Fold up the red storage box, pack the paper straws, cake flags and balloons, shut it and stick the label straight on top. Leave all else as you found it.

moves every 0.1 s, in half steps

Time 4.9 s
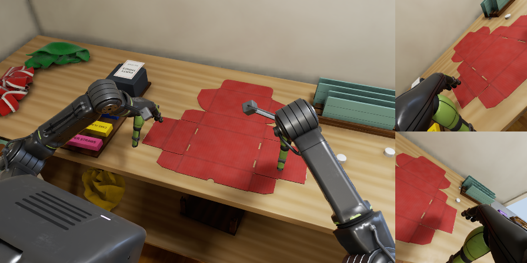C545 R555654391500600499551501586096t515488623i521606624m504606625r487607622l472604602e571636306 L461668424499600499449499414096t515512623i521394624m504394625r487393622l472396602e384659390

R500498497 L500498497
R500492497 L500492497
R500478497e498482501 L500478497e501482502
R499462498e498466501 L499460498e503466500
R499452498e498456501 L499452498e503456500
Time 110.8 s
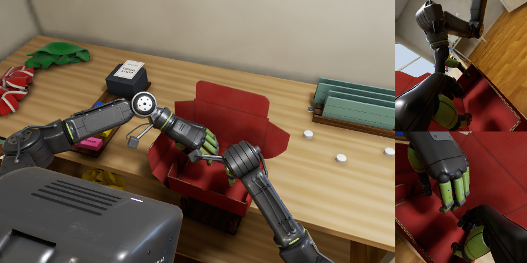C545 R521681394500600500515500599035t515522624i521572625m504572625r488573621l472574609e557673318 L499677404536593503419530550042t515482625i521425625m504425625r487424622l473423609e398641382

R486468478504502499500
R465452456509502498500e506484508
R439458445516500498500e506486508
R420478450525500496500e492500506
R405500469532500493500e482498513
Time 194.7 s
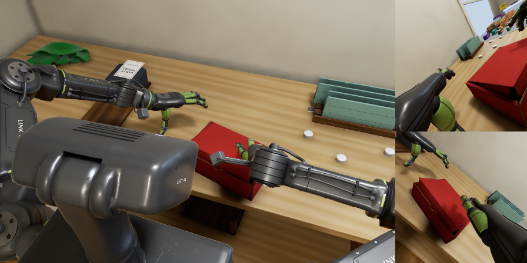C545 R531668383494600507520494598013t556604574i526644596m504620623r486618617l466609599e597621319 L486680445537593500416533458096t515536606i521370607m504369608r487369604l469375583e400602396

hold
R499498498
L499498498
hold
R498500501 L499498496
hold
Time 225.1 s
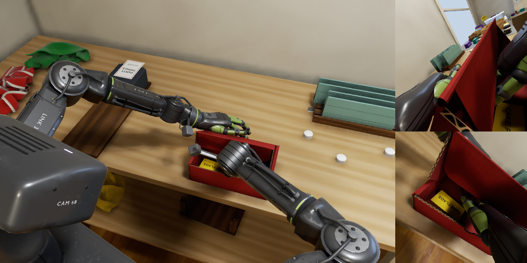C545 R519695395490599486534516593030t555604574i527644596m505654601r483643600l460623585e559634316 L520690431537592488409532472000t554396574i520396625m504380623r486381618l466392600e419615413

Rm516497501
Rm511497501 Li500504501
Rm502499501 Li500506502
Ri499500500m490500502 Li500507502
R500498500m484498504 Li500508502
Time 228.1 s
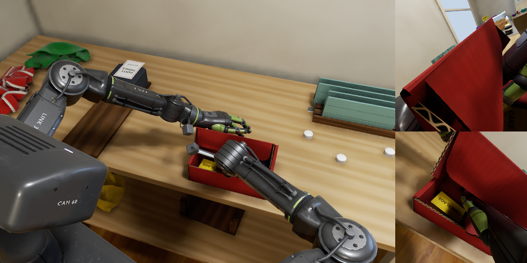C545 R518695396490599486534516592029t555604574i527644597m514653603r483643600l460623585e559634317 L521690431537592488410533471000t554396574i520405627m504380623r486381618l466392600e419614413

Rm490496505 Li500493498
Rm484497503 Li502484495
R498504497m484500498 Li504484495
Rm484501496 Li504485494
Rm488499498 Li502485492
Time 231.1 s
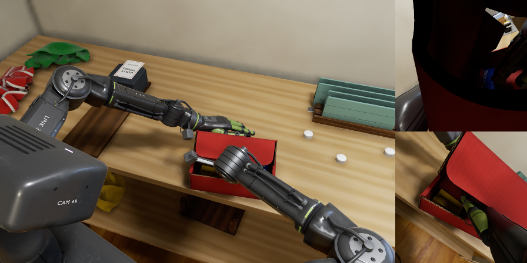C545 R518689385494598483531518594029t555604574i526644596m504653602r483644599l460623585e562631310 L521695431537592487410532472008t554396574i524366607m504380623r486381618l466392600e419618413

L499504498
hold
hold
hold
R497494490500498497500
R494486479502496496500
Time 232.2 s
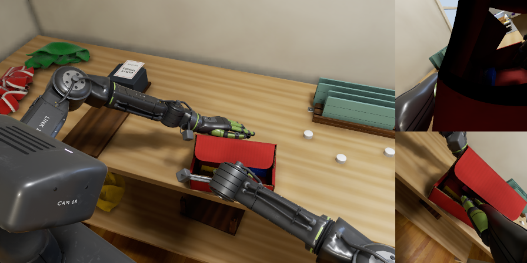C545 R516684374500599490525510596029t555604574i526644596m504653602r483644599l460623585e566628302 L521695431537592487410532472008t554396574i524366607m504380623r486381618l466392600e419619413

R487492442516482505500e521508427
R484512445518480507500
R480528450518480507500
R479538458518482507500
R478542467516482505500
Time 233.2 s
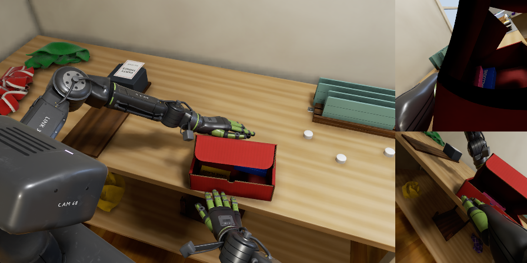C545 R507702362489598518493482598029t555604574i526644596m504653602r483644599l460623585e569644277 L521695431537592488410532472008t554396574i524366607m504380623r486381618l466392600e419619413

R492528509507492502500
R494514505506494501500
hold
R497498500500500500500
Re501494504
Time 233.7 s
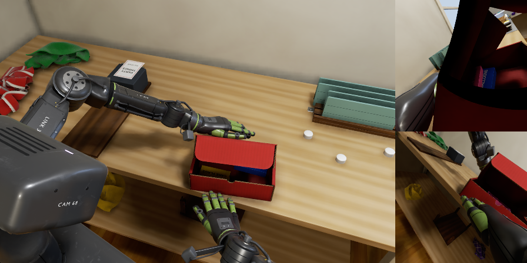C545 R506705363488597520490479597029t555604574i526644596m504653602r483644599l460623585e568647277 L521695431537592488410532472008t554396574i524366607m504380623r486381618l466392600e419619413

hold
hold
R500498507
R502498516
R504496522 L494496499497498502500
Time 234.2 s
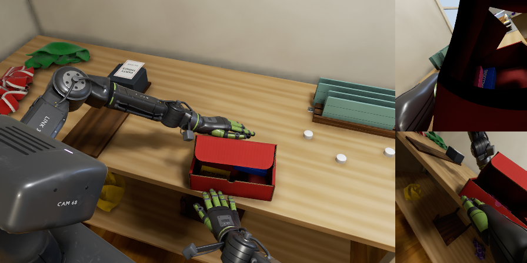C545 R507705365488597520490479597029t555604574i526644596m504653602r483644599l460623585e568647278 L521695431537592487410532471008t554396574i524366607m504380623r486381618l466392600e419619413

R504496522 L490494500492496503500
R506498521 L487488500488494504500i501497498
R507498522m498501499 L484488499485494506500
R508498524m496502499 L483486500484494509500
R508498524m495501499 L482486503484492509500
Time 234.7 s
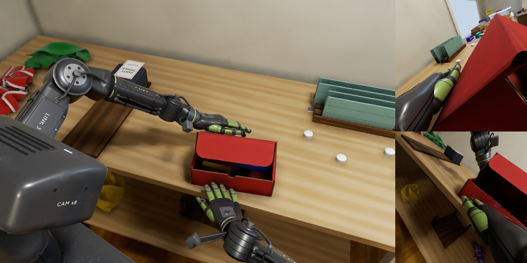C545 R509705371488597520489479597029t555604574i526644596m505653603r483644599l460623585e568646283 L517693431532592478410522463009t554396574i525363604m504380623r486381618l466392600e422612411

R508498524m493502498 L481486502484490509500i500500501e507474492
R507498522m494503497 L481488502483492508500e498486497
R506496518500502500500m496504495 L481488502483492508500i500500501e493494500
R501492512500506500500m500505493 L482488503486494508500i500499499e491496502
R498476491500512500500m505506492 L488490501492496503500e494498502
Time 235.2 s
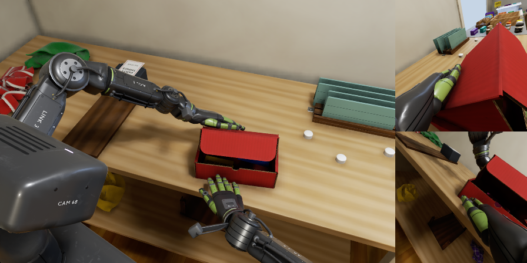C545 R510704376488597520491479597030t555604574i526644596m500655600r483644599l460623585e568646286 L513690431527590467412510454009t554396574i525364605m504380623r486381618l466392600e421607410

R496460471500518500500m508505492 Le497502502
R502448469500514500500m505503496
R507440480m500499502 L499496498500500500500i501499499
R513438490m498498503e508454487 L499498498
R515438494m498496505e508452484
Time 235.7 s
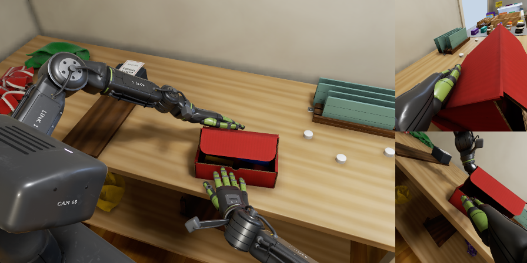C545 R513689371490597521500479598031t555604574i526644596m505657598r483644599l460623585e569639281 L512690432528590466412509453010t555396574i525362603m504380623r486381618l466392600e421607410

R513446500500500500500e504460492
R512454509m499497503e503472498
R506474508
R502490503
hold
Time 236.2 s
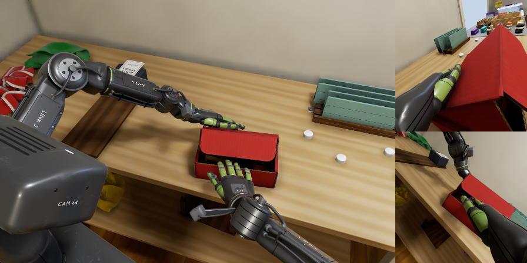C545 R515681372490597521500479598029t555604574i526644596m504653602r483644599l460623585e570633280 L512690432528590466412510453010t555396574i526362603m504380623r486381618l466392600e421607410

hold
R504498502500500497500 L500498493503492500500
R509496506499498496500 L498500487504484499500
R510496510 L498502487504484499500
R509500516499498498500 L499502488504488499500
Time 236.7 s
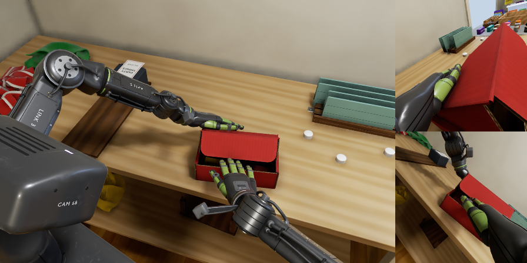C545 R517681374492598521499479598029t555604574i526644596m504652603r483644599l460623585e570632281 L512690430531591472417511445010t555396574i526362603m504380623r486381618l466392600e419605410

R510504523m500501499 L500500493502492499500
R506506528500500497500m501504496
R504508529m501507492 L498502497502500499500
R502508526m502509488 L498504497504502499500
R501510514m502511485 L496510495510502500500
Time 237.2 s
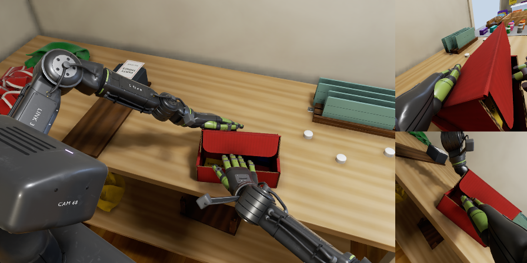C545 R519685380493598519499480598029t555604574i526644596m504652603r483644599l460623585e570633286 L513690430532591474418513444010t554396574i526362603m504380623r486381618l466392600e418605410

R498514504m502511484 L498514494516500498500
R499514498m502509488 L497520492518500497500
R498512497m501506492 L498522494519502498500
R498510491m500503497 L496524495520502497500
R497510482m498495507 L497516500519500496500
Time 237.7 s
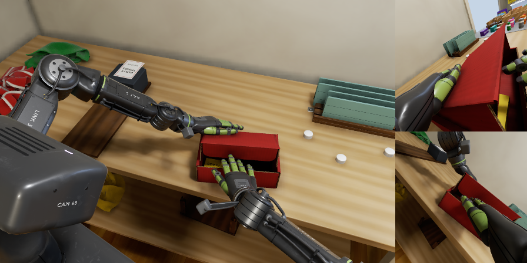C545 R519689379493598520498480598032t555604574i526644596m506659596r483644599l460623585e569636286 L513693430535593489419524447010t555396574i526362603m504380623r486382618l466392600e415610413

R493506470m497489513 L498516501518500497500
R490498460m496493508 L498512501518500497500
R489494456m496503496 L498510501513500498500
R490494460m500507492e503490470 L498506501509500498500
R494496475m502506492 L497504500
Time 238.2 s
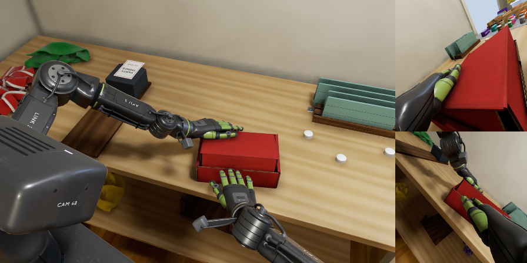C545 R517688369493598521498479598029t555604574i526644596m502653603r483644599l460623585e570636278 L513695431537593500419532450010t555396574i526362603m504380623r486382618l466392600e412615414

hold
Rm501503496
Rm501504495
hold
Rm500502497 L497506500504502499500
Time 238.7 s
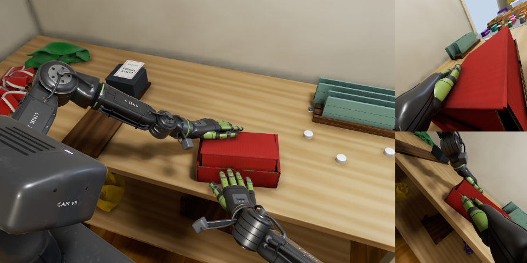C545 R517688369493598520498479598030t555604574i526644596m504655601r483644599l460623585e570636277 L513695431537593500419532450010t555396574i526362603m504380623r486382618l466392600e412616414

L498508501509500498500
L498508501510500497500
L497508502512500499500
Rm500503496 L497510502512500499500e501514502
L498510501513500498500e501514502
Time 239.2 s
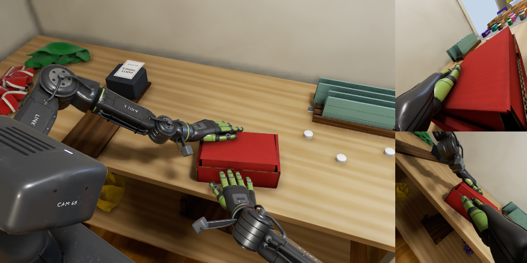C545 R517688369493598520498479598029t555604574i526644596m504653603r483644599l460623585e570636278 L513697432538592509420538453010t555396574i526362603m504380623r486382618l466392600e411619415

L498512504513500498500e500522503
L498512504512502499500i499501501
L497512502510502500500i499502502
L497512502510500500500i499503503
L497514502509500498500i500504503
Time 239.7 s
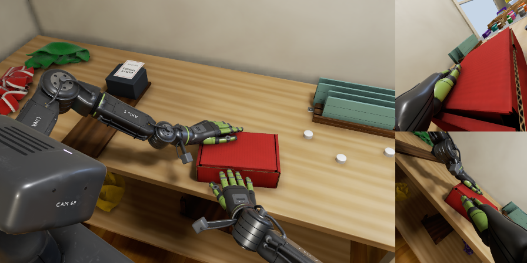C545 R517688369493598520498479598029t555604574i526644596m504654602r483644599l460623585e570635278 L513698433540590518420543458010t555396574i525362603m504380623r486382618l466392600e411622415

L497514502507500500500i501503502
Li501503502
L497512500i502502503
hold
hold
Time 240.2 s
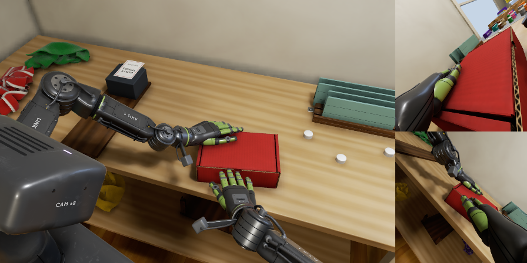C545 R517688369493598520498479598029t555604574i526644596m504654602r483644599l460623585e570635278 L513698433540589520421545459011t555396574i526361602m504380623r486382618l466392600e411624415

L497506500
L496502498i499502502
L496494498i499503502
L494482499i499503503
R499496498500498500500 L490462500i500503502
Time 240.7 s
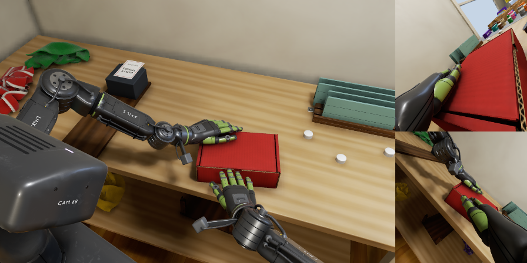C545 R517688369493598520498480598029t555604574i526644596m504654602r483644599l460623585e570635278 L513696433540590520420544459009t555396574i525364605m504380623r486382618l466392600e410622415

R502496499500496500500 L484442499500498500500i501500500e479464498
R512494503500490500500 L478444494498492501500i501498498e476466498
L484470495e486480498
Li500498498e497494500
hold
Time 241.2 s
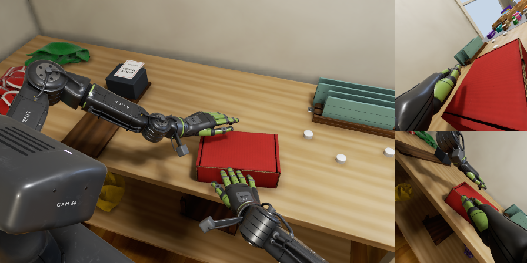C545 R519688370492598520493480598029t555604574i526644596m504654602r483644599l460623585e570634276 L510687433538590521422543456010t555396575i525362603m504380623r486382618l466392600e406615415

hold
hold
R514494502500488497500 L482476493497490502500e489486498
R530492507499476496500 L465456486495478504500e475472496
R541488512500470497500 L457450482494472505500e469470495
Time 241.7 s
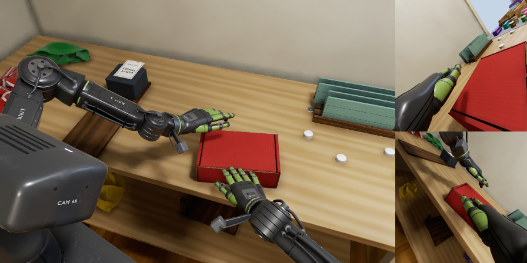C545 R523687371491598518482480596029t555604574i526644596m504654602r483644599l460623585e570631275 L505682431535591522426541446010t555396574i525362603m504380623r486382618l466392600e403612414

R545486514500468497500 L454460482492472506500
R549484516500468497500 L454462482490472507500
R550484517500466497500e499502506 L453462480492472509500
R553484518500462497500e501528514 L449458478492470509500
R555484517500458497500e500542523 L445452476492466509500
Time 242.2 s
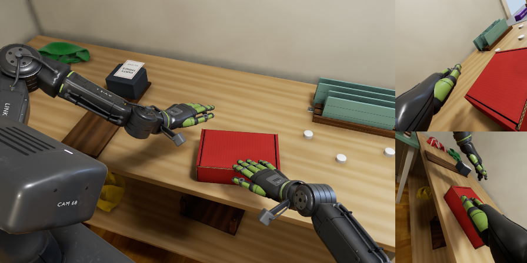C545 R537683376487598515451481585029t555604574i526644596m504654602r483644599l460623585e570628276 L492671426522595523442532425010t555396574i525362603m504380623r486382618l466392600e398603412

R557482520501454494500 L442446476489464508500
R570482523501448494500 L433442473487456510500
R575476527501442494500 L424436472487452512500e486444471
R567478523499448496500 L431442474488458511500e489450471
R553482518499460496500 L447454479492468509500e489464478
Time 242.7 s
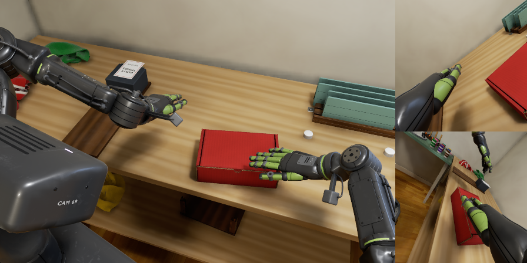C545 R555678382484598509417482553029t555604574i526644596m504654602r483644599l460623585e568634293 L474656419506598518473519406010t555396574i525362603m504380623r486382618l466392600e393589405

R529490509500478497500 L472474489494482505500e496482488
R508496501 L489490496
hold
hold
B501501499
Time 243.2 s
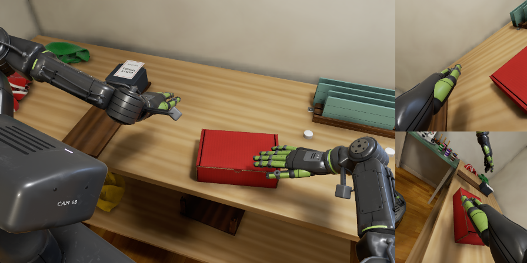C545 R557678382484598508414482548029t555604574i526644596m504654602r483644599l460623585e567633299 L471654418503599516477517404010t555396574i525362603m504380623r486382618l466392600e392587404

B509504494
B521510486
B535516478
B544520472
B549522470
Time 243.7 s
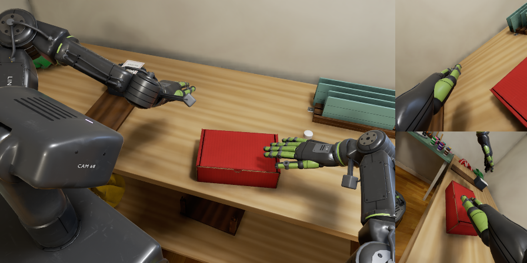C545 R566678391485598509418482554029t555604574i526644596m504654602r483644599l460623585e569633306 L483655433505599516471517406010t555396574i525362603m504380623r486382618l466392600e401587421

B547522470
B541519474
B530513481
B516507490
hold
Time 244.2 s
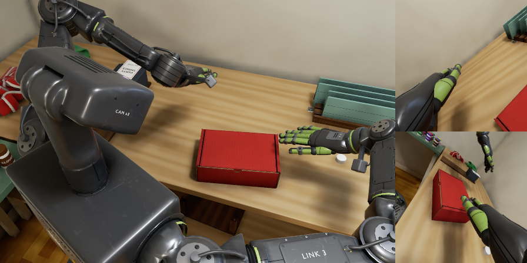C545 R576678400485598510422483560029t555604574i526644596m504654602r483644599l460623585e573633315 L496655449506599515464516408010t555396574i525362603m504380623r486382618l466392600e415586444

hold
hold
hold
R502504506
hold
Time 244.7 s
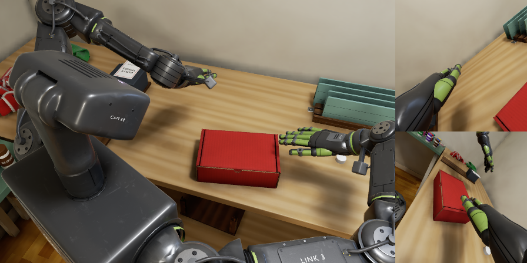C545 R576678399485598510422482560029t555604574i526644596m504654602r483644599l460623585e573633316 L496655448506599516464517408010t555396574i525362603m504380623r486382618l466392600e415587444

hold
hold
L498496497
hold
Lt503502501i500502502
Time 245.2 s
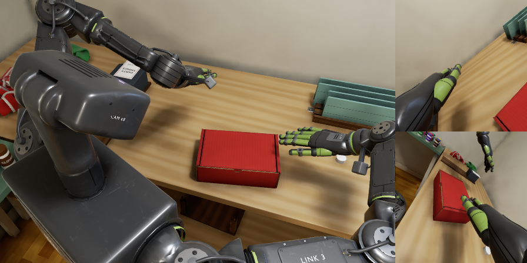C545 R576678399486598510422482560029t555604574i526644596m504654602r483644599l460623585e573633316 L496654447506599516464517408010t555396575i525362603m504380623r486382618l466392600e415587444

Lt518519513i500509508m500502501r500509503l500501500
Lt519550533i499518515m501507502r501543502l501521508
Lt494579545i499527517m502511502r503571478l507554500
Lt449593536i499520512m502511502r504562451l512564471
Lt445568516i499514506r505530449l508542454
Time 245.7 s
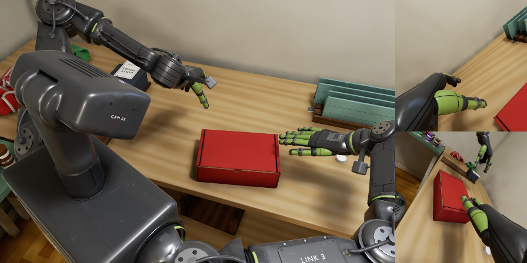C545 R576678399486598510422482560029t555604574i526644596m504654602r483644599l460623585e573633316 L496655447506599516464517408082t542489626i524391623m506392625r490458584l473459587e415587444

L497498500t465537501r502507475l507511464
Lt489514497i500502501m500501500r500501493l503498486
Lt493505498r500500497l502499495
hold
L492498509t496489501i500515501m500512499
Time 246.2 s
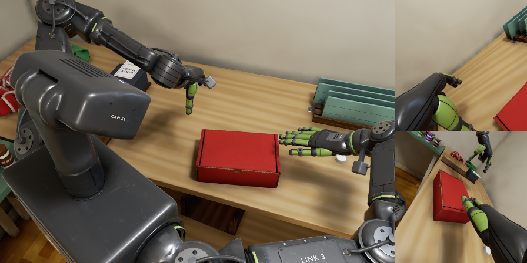C545 R576678399486598510422482560029t555604574i526644596m504654602r483644599l460623585e573633316 L496655448506599516464517408096t515512623i524395624m506394626r490460567l479460560e415587444

L480498523498500501500t499483501i500512501
L465498546494500502500t500484501i500512500m500511500
L449498568492500503500t500489500i500510500m500512500
L438498584492498503500t500488500m500509500r500500498l500500499
L434498589491498502500t500497500i500503500m500503500r500500499
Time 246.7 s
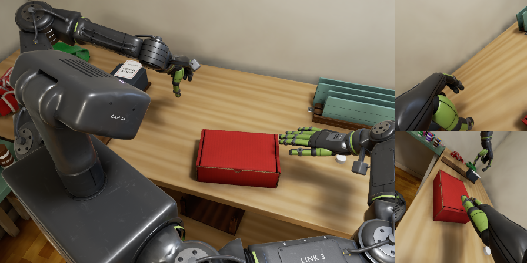C545 R576678399486598510422482560029t555604574i526644596m504654602r483644599l460623585e573633316 L483655464503599510464510407059t515489624i524415626m506414625r490460566l479460560e400594447

L434498589491498502500t500490500i500504500m500504500
L433498587491500504500t500503500i500501500m500502500
L434498586491500504500
L436500588492498503500t500505500i500499500e459544498
L436504588492498503500e467542499
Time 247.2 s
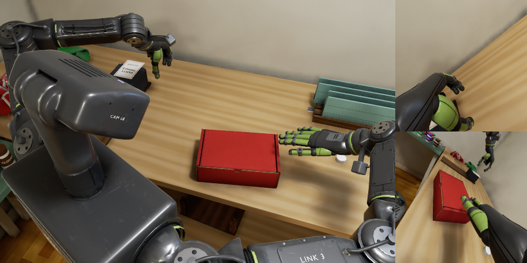C545 R576678399486598510422482560029t555604574i526644596m504654602r483644599l460623585e573633316 L466655488500600500465500406059t515490624i524416626m506416625r490460566l479460559e382606446

L434508589491498504500
L436510588494500505500
L434514586494500505500
L438514584492500503500
L436514588492498503500
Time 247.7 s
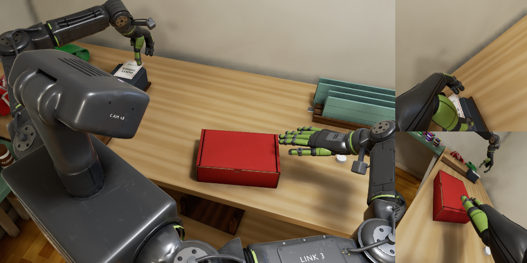C545 R575678400486598510422483560029t555604574i526644596m504654602r483644599l460623585e573633316 L448659511497600492466491406059t515490624i524416626m506416625r490460566l479460559e379612446

L437514587492498503500e526498511
L439516583494498505500e536496515
L447520572494500505500e544500519
L461530554492500503500
L478534534495500504500
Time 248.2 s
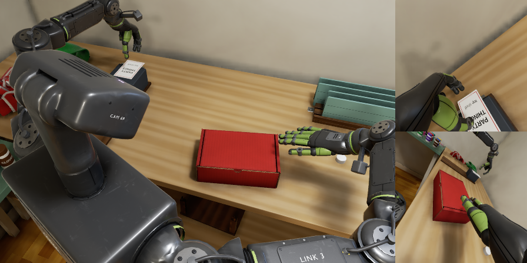C545 R575678400486598510422483560029t555604574i526644596m504654602r483644599l460623585e573633316 L434666530494598483467482407059t515490624i524416626m506416625r490460566l479460559e388613450

L489530516497500502500
L495518504
L500506497
hold
hold
hold
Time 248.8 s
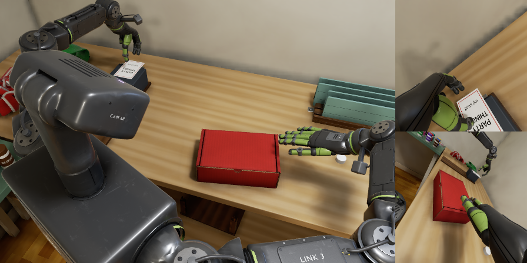C545 R575678399486598510422483560029t555604574i526644596m504654602r483644599l460623585e573633315 L433670531493598482467481408059t515490624i524416626m506416625r490460566l479460559e390615451

L500496497498500501500
L500498497
L500508497
L499522498
L498532497
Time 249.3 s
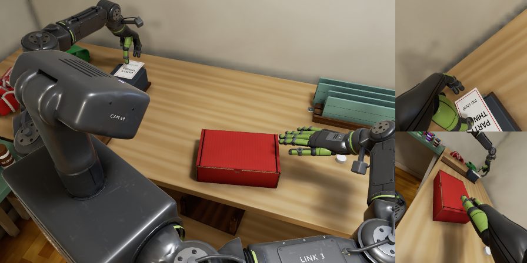C545 R575678400486598510422483560029t555604574i526644596m504654602r483644599l460623585e573633315 L433674532493598481467480408059t515490624i524416626m506416625r490460566l479460559e391616452

L499536496
L497528490
L495516484
L493504480
L493500480
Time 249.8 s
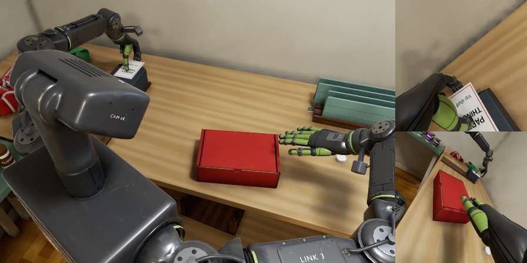C545 R575678399486598510422482560029t555604574i526644596m504654602r483644599l460623585e573633315 L432679529493598481467480408059t515490624i524416626m506416625r490460566l479460559e388618451

hold
L498500494t500501500
hold
hold
L498496497503500500500t500495500i500505500m500505500
L498494497504500499500
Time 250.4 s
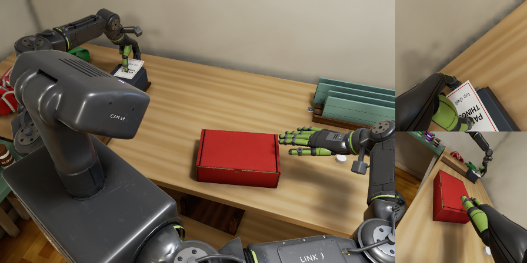C545 R576678400486598510422483560029t555604574i526644596m504654602r483644599l460623585e573633316 L432679528493598481467480408058t515490624i524417626m506417625r490460566l479460559e386618450

L500490497506500498500i500505500m500505500
L500488497506500498500t500496500i500505500m500505500
L500488497506500498500t500496500i500505500m500505500
L500490497508500497500t500496500i500505500m500505500
L500490497508500497500t500496500i500506500m500505500
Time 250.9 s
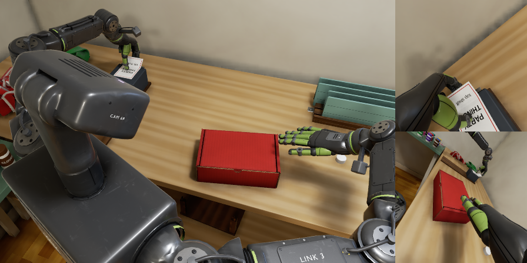C545 R575678400486598510422483560029t555604574i526644596m504654602r483644599l460623585e573633316 L432677528495599487467486407042t515483624i524425626m506425625r490460566l479460559e383618449

L499490498506500498500t500496500i500506500m500505500
L500490497506500498500t500496500i500506500m500505500
L499490496508500497500t500496500i500506500m500505500
L499492496508500497500t500496500i500506500m500505500
L499492496506500498500t500495500i500506500m500505500
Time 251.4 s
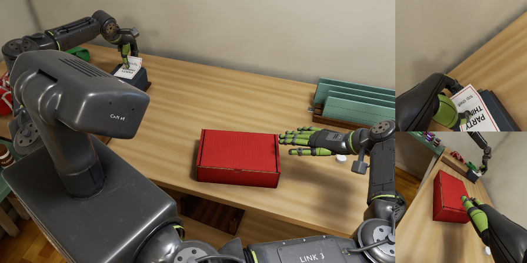C545 R575678400486598510422483560029t555604574i526644596m504654602r483644599l460623585e573633316 L432676528497600493466492406028t515477624i524435626m506433625r490460566l479460559e379619447

L499494496506500498500t500495500i500506500m500505500
L499496496506500498500t500495500i500506500m500505500
L499496496506500498500t500495500i500506500m500505500
Lt500495500i500507500m500505500
L502496499504500499500t500495500i500507500m500505500
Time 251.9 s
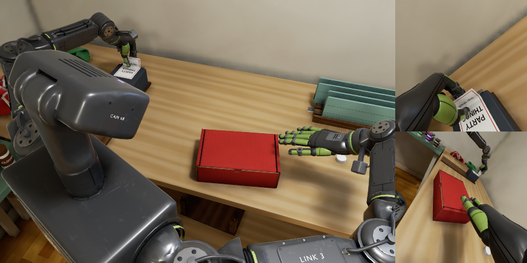C545 R575678400486598510422483560029t555604574i526644596m504654602r483644599l460623585e573633316 L432675528498600498466498406011t515469625i524444626m506441625r490460566l479460559e376620446

Lt500495500m500505500
L500498500t500495500m500505500
Lt500495500m500505500
L500496500t500494500i500501499
L502494499t499494500
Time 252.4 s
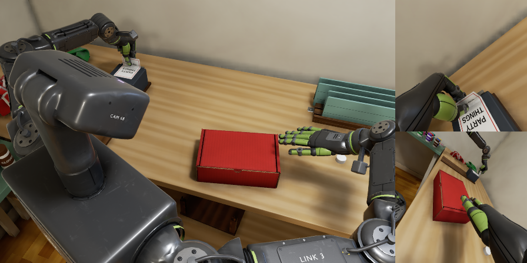C545 R575678400486598510422483560029t555604574i526644596m504654602r483644599l460623585e573633316 L432675529499600499466499406000t516462625i524449626m506449626r490460566l479460559e376620446

L501486494t500496499i499505499m500502499
L498478491t501491496i498508498m500505497r500499498l500500499
L498470487t502485493i497511496m500508495r500500497l500500497e494488495
L495466484t502482493
L494466482497500500500m499506497r500500497l501500498
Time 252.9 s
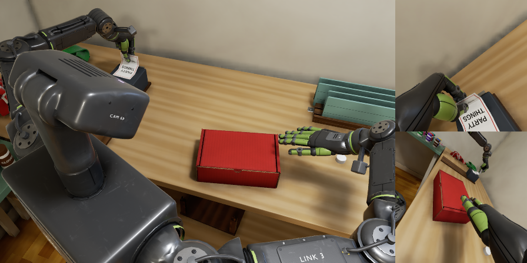C545 R575678400486598510422483560029t555604574i526644596m504654602r483644599l460623585e573633316 L432670527499600499466499406000t515462624i524451625m507450624r491460563l479460557e375618445

L493466480496500501500t502482493r500500497l501499498
L493464478494500502500l501499498
L494464475492500503500r500500497l500500498
L491462472492500503500l500500498
L489462468492500503500
